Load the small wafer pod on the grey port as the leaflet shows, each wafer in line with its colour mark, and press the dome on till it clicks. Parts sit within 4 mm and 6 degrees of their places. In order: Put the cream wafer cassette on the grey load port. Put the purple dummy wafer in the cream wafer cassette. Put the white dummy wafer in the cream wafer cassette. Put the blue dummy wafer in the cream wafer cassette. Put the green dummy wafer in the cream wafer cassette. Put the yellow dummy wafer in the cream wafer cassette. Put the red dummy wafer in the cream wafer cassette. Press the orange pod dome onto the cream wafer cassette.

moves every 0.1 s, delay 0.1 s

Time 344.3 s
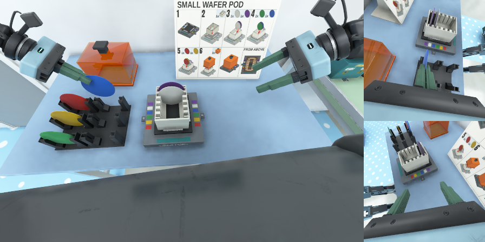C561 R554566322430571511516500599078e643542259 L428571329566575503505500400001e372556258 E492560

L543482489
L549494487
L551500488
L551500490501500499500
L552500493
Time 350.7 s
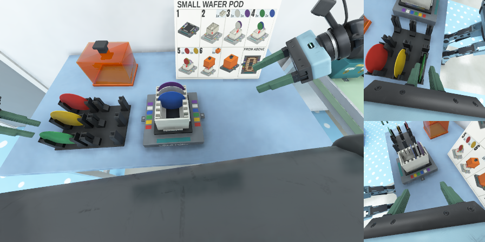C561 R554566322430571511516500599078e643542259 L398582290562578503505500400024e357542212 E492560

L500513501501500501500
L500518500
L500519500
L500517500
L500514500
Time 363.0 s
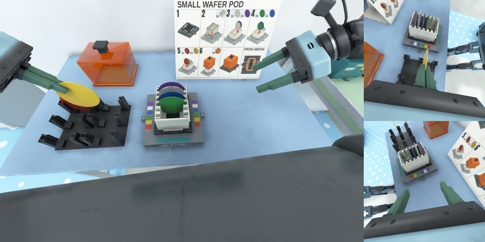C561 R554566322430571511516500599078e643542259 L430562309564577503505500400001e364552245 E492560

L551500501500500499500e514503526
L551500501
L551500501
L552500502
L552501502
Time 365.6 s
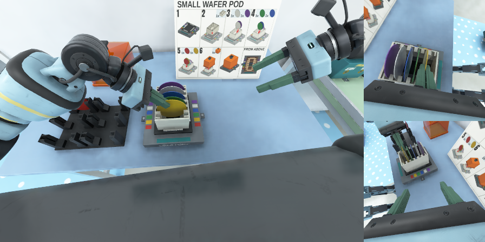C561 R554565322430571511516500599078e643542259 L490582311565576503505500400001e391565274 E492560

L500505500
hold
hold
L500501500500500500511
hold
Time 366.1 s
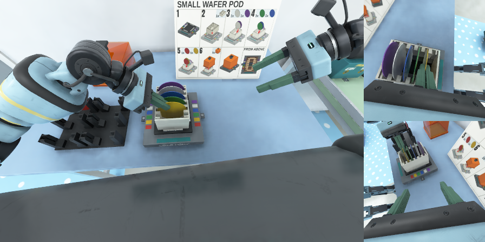C561 R554565322430571511516500599078e643542259 L490584311565576503505500400001e390566273 E492560

hold
hold
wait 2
L500492500
L499483500
L490475500
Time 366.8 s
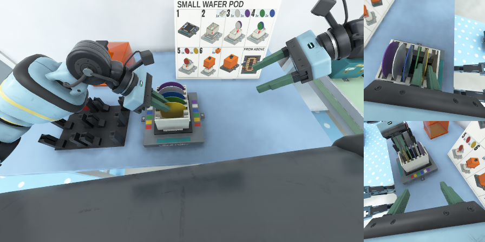C561 R554565322430571511516500599078e643542259 L490583311565576503505500400012e390565274 E492560

L479474500499500500512
L465481504
L453492507
L448499509
L448502509
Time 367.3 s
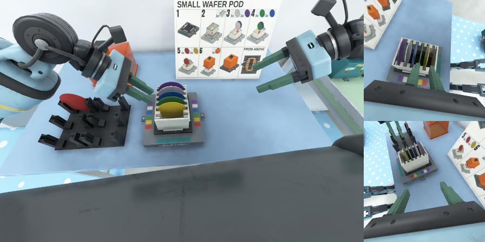C561 R554565322430571511516500599078e643542259 L476573312565576503505500400024e382560269 E492560

L448503509500499500500
L448503509500499499500
L448503509e483494477
L448503510
L448503510
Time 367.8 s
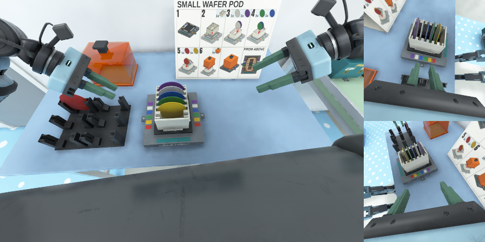C561 R554565322430571511516500599078e643542259 L448574318566575504506500400024e371558255 E492560

L449503510
L448502509500500500500
L449503509
L449504509500499500500
L452506509
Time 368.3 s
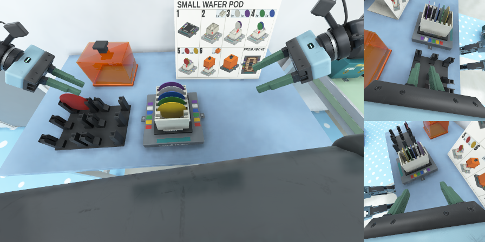C561 R554566322430571511516500599078e643542259 L419576323566575504505500400024e367556249 E492560

L457510508500500500500
L464513507
L474512505
L484509503
L492505501
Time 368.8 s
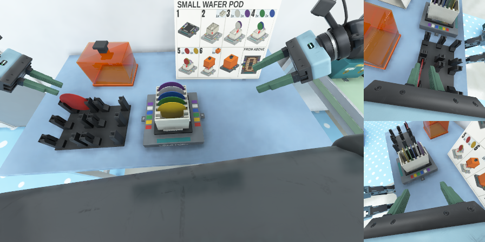C561 R555566322430571511516500599078e643542259 L398581327567574504506500400024e368556250 E492560

hold
L500501500
hold
hold
hold
L500506501
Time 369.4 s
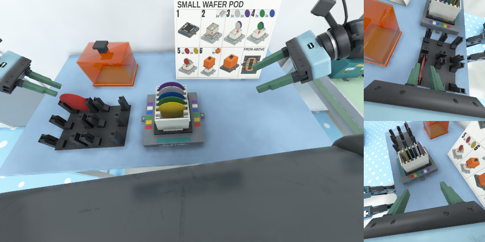C561 R554566322430571511516500599078e643542259 L396582327567574504506500400024e368556250 E492560

L499513501500501500500
L499518501
L499519501
L500517500
L500514500
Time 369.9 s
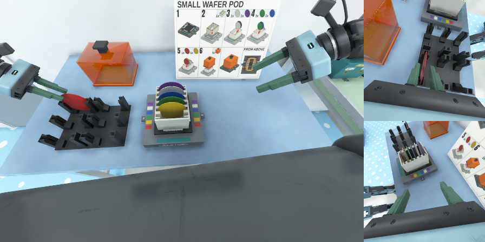C561 R554566322430571511516500599078e643542259 L395590328567574503505500400024e369558250 E492560

L500508500
hold
hold
L500499500500500500476
hold
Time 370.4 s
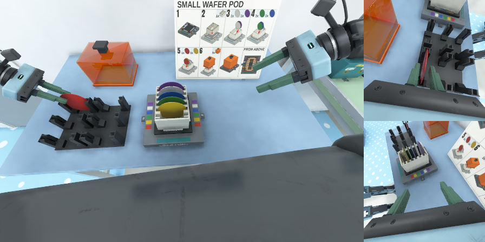C561 R554566322430571511516500599078e643542259 L396593328567574503505500400022e369560250 E492560

hold
hold
hold
hold
L500492500
L500483500
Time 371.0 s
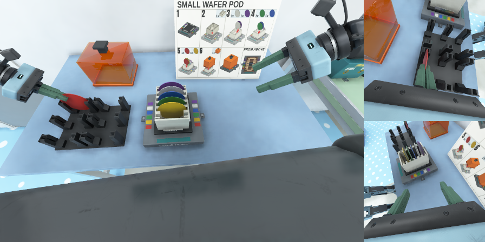C561 R554566322430571511516500599078e643542259 L396592328567574503505500400001e369560250 E492560

L500472500
L500463500
L501455500e499482507
L504452499e499480506
L516458494e498486502
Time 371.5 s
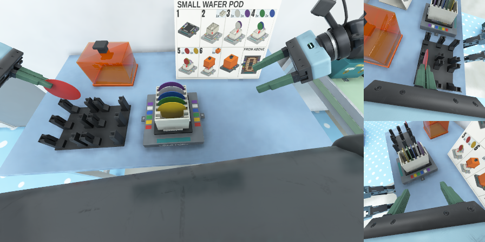C561 R554566322430571511516500599078e643542259 L396573328567574503505500400001e368554252 E492560

L531468489e496492495
L542482485500500499500
L547494483
L550500483
L551500483
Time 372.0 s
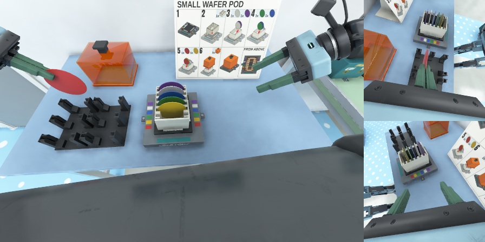C561 R554566322430571511516500599078e643542259 L415562320567574503505500400001e366550249 E492560

L551500482
L551500482
L551500483
L551500483
L551500484e508501514
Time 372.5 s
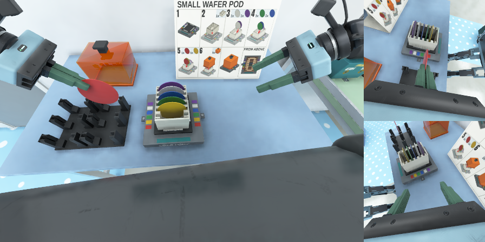C561 R554566322430571511516500599078e643542259 L443562311567574503505500400001e367553250 E492560

L551500485
L552500489
L553501493
L553501498
L551503501
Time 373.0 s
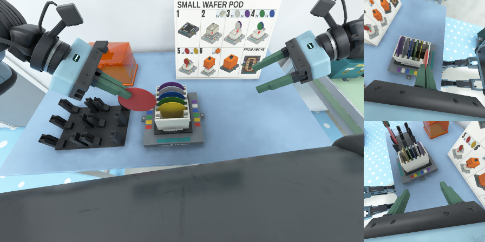C561 R554566322430571511516500599078e643542259 L471563304567574503505499400001e375555262 E492560

L545509502
L535515502e520505518
L522516501
L511514501
L504508500
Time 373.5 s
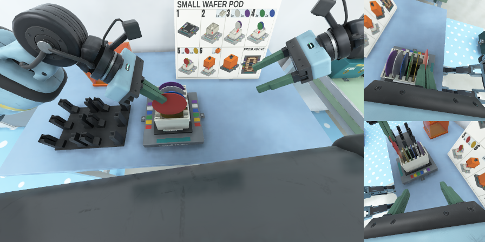C561 R554566322430571511516500599078e643542259 L490569305567574503505499400001e388557275 E492560

hold
hold
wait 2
L500506500
L499512500501500500500
L499515500
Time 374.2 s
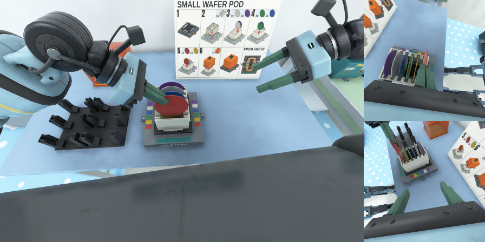C561 R554566322430571511516500599078e643542259 L491571305567574503505500400001e388558274 E492560

L500515500
L500517500
L500516500
L500514500
L500512500
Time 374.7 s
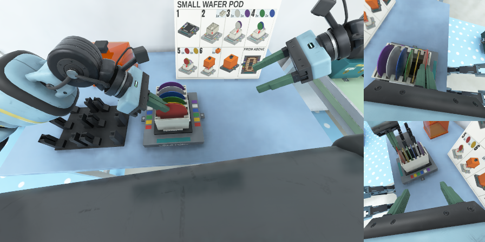C561 R554566322430571511516500599078e643542259 L490580305567574504505500400001e387563272 E492560

L499510500
L499508500
L500505500
hold
hold
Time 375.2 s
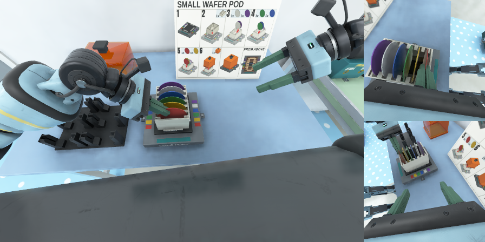C561 R554566322430571511516500599078e643542259 L490584305567574504505500400001e387566271 E492560

L500500500
hold
hold
hold
L500500500500500500511
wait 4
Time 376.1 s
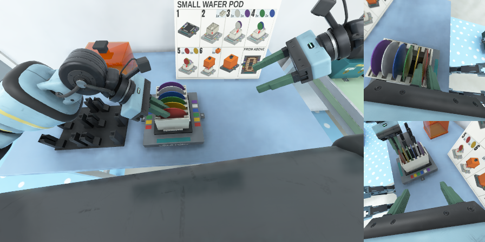C561 R554566322430571511516500599078e643542259 L490584305567574504505500400012e387566271 E492560

hold
L500493500
L499484500
L491475502500499500500
L481472506500496500540
L473477517500490500540
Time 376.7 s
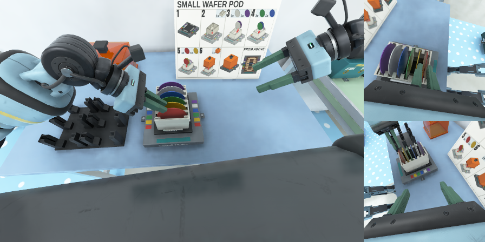C561 R554566322430571511516500599078e642542259 L487576306567574505507501400012e386563271 E492560

L470485527500485500540
L470490533500482500540
L472493533500482499535
L472493533501481499500
L472493533501481500500
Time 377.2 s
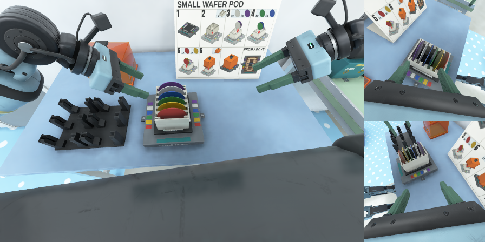C561 R554566322430571511516500599078e643542259 L472569321563573524535500406078e380557266 E492560

L472494533500481500500
L472494532500482500500
L472493532501482500500e496491498
L471493532501481500500
L471494532501481500500
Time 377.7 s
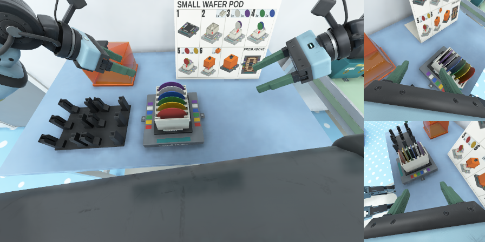C561 R554566322430571511516500599078e643542259 L457566339551573545566501424078e377554265 E492560

L471494532501481500500
L471494532501482499500
L471493531500482499500
L471493531500481500500
L471493531501481500500
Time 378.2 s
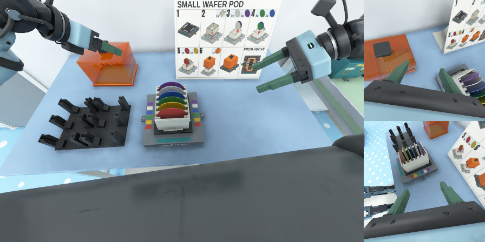C561 R554566322430571511516500599078e643542259 L441562357534573560587500451078e378551267 E492560

L471494531501481500500
L471495531501481500500
L471496531501482500500
L471500532501482500500
L474508531500484500500
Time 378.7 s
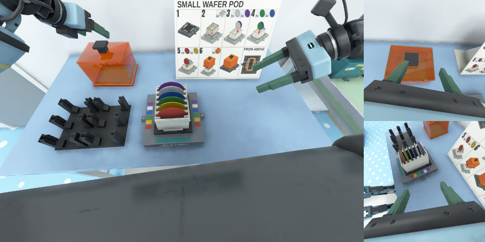C561 R554566322430571511516500599078e643542259 L425560374511572569599500484078e383548273 E492560

L480514529500487501500
L488516521501492501500
L495514512501497500500
L499509505
hold
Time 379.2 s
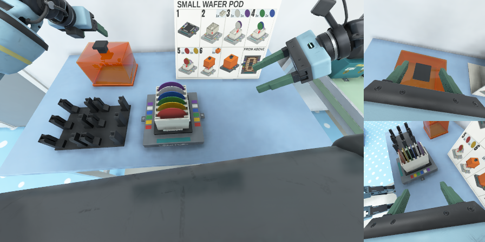C561 R554566322430571511516500599078e643542259 L418566385500572570600500501078e390549278 E492560

hold
hold
hold
L500508500
L500516501
L500521503500500501500
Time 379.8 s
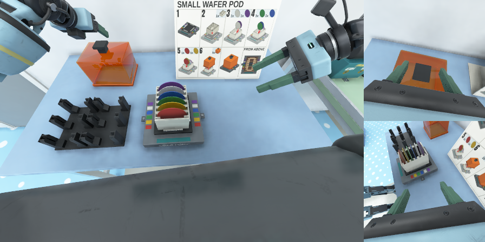C561 R554566322430571511516500599078e643542259 L418568386500572570600500501078e391549278 E492560

L500521504
L501519504
L500516503
L500509502
hold
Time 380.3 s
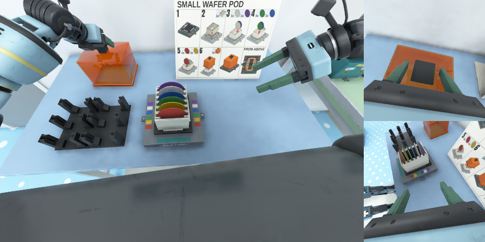C561 R554566322430571511516500599078e643542259 L418578387499572570600500501078e392554278 E492560

hold
L500500500500500500460
L500500500500500500460
L500500500500500500460
L500500500500500500460
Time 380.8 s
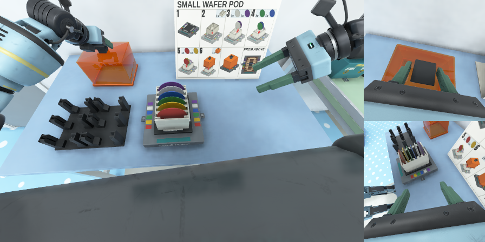C561 R554566322430571511516500599078e643542259 L418579387499572570600500501057e392554278 E492560

L501500500500500500490
L501500500500500500490
L501500500500500500490
hold
hold
L500500500
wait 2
L500492500e498492500
L502483498500501500500e498489501
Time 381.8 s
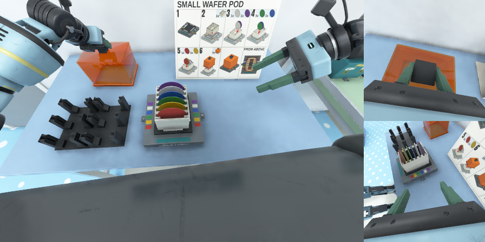C561 R554566322430571511516500599078e643542259 L418579387499572570600500501050e392554278 E492560

L510471492500505500500
L521466483500509499500
L528463477501512500500
L533464473501515500500
L536465471500516500500
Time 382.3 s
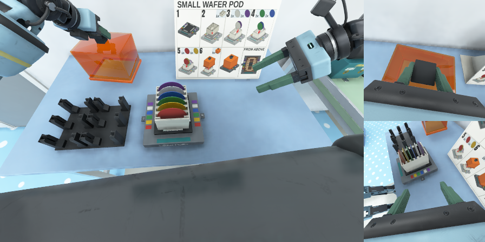C561 R554566322430571511516500599078e643542259 L428564379510572569599500486050e389549277 E492560

L536464471500516500500
L537464471501516500500
L536465471501516499500
L537467470500517499500
L537471469500518500500
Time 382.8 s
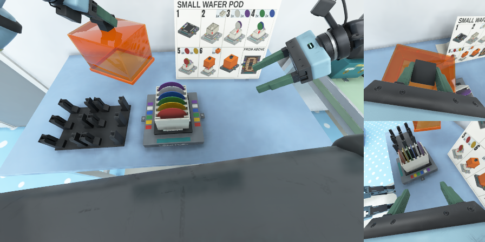C561 R554566322430571511516500599078e643542259 L447546363530572563590500457050e387543276 E492560

L537477469501519500500
L535482471501519500500
L532488472500519500500
L531492473500519500500
L530495474500519499500
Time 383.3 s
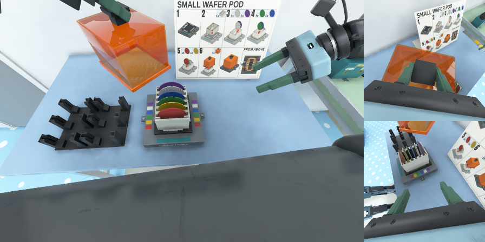C561 R554566322430571511516500599078e643542259 L465536347550572548569500428050e389539278 E492560

L529497474500518499500
L529499474500518500500
L528499475500519500500
L528499475500519500500
L528499474500519500500
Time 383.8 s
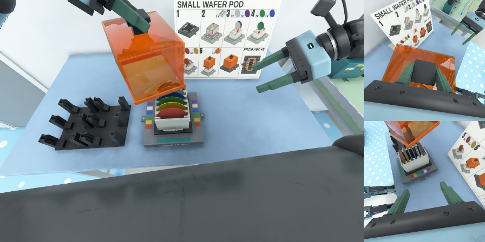C561 R554566322430571511516500599078e643542259 L482536332565572526537500407050e396541282 E492560

L527501474500519500500
L526506475500518500500
L521517479500515500500
L515528484500511500500
L508534492500506500500e496519496
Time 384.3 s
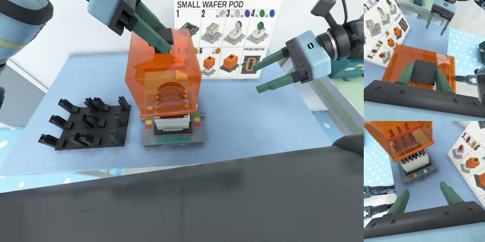C561 R554566322430571511516500599078e642542259 L494541321569572507509500400050e401545286 E492560

L502535497
L499535500
L499534500
L500527500
L499518499
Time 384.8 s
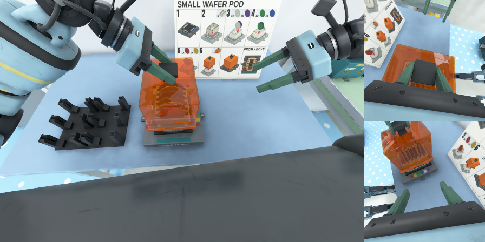C561 R554565322430571511516500599078e643542259 L496560319570572504506500400050e399556282 E492560

L499508499
L500502500
L500499500
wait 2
L500500500
L500502500
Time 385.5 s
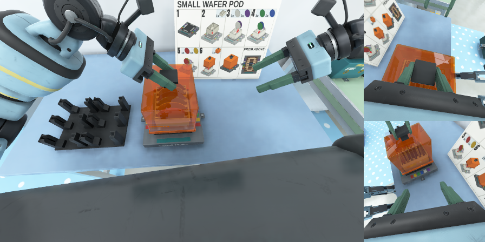C561 R554565322430571511516500599078e643542259 L495564319569572504506500400050e398559281 E492560

L500504499500500499500
L500505499
L500505500
L500504500
L500504500
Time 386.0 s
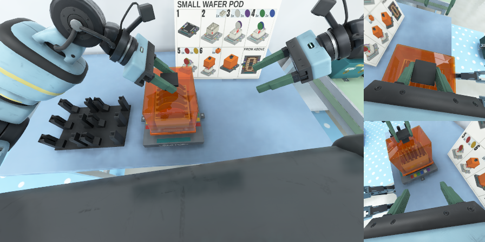C561 R554565322430571511516500599078e643542259 L496567319570571504506500400050e398560281 E492560

L499505499
L499505500
L500505500
L500504500
L500504499
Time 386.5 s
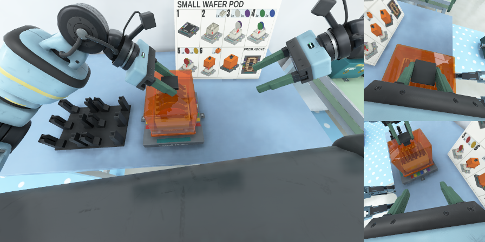C561 R554565322430571511516500599078e643542259 L496570319570571504506500400050e398562280 E492560

L499504500
L499505500500500500500
L500507500
L500509500
hold
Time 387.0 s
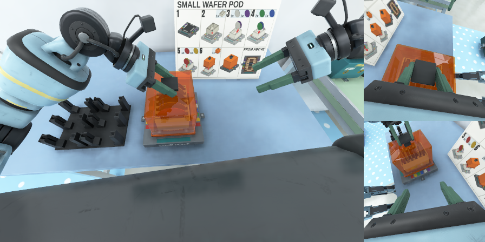C561 R554566322430571511516500599078e643542259 L496571319570571505506501400050e397563280 E492560

hold
hold
L500503499
L500498499
L500497499
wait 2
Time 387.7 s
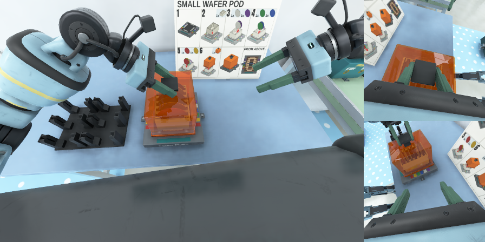C561 R554565322430571511516500599078e643542259 L496571319570571505506501400050e397563279 E492560

hold
L500499499500500500500
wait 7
L500500500500500500528
hold
hold
hold
hold
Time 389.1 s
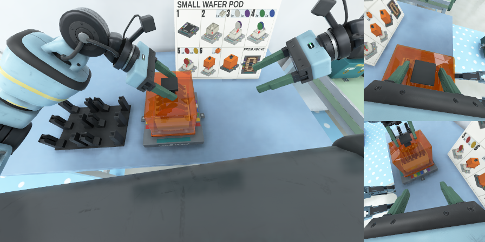C561 R554565322430571511516500599078e643542259 L496571319571571505506501400078e397563279 E492560

hold
L497492499
L494482499
L490472499500500501500
L485468499
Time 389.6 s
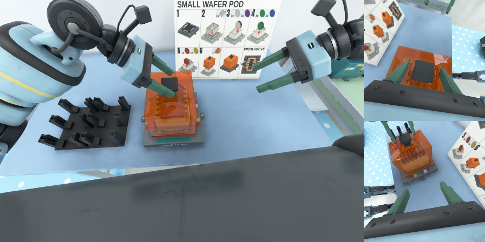C561 R554565322430571511516500599078e643542259 L494566319570571505506501400078e397561280 E492560

L472472498
L459481497
L450488497
L449493497
L453495497
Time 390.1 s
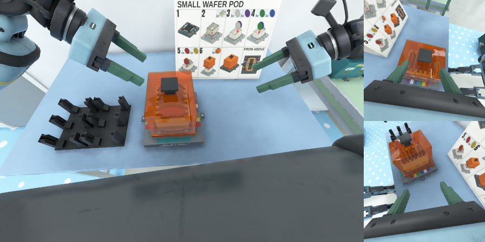C561 R555565322430571511516500599078e643542259 L471554318570571505506501400078e384555271 E492560

L460496497
L470497498
L480499499
L491499500
hold
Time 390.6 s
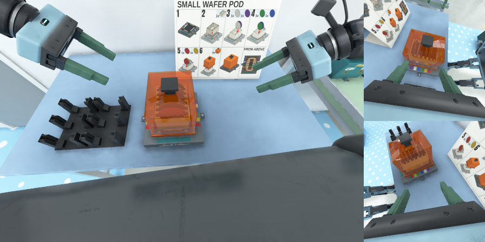C561 R554565322430571511516500599078e643542259 L457553317570571505506501400078e377555265 E492560

hold
hold
hold
hold
hold
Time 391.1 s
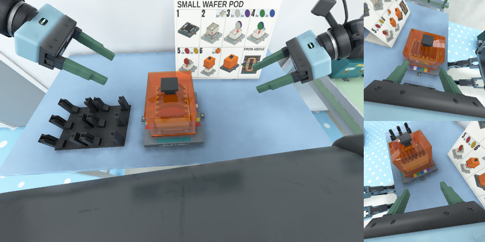C561 R554565322430571511516500599078e643542259 L457553317570571505506501400078e377554264 E492560

hold
hold
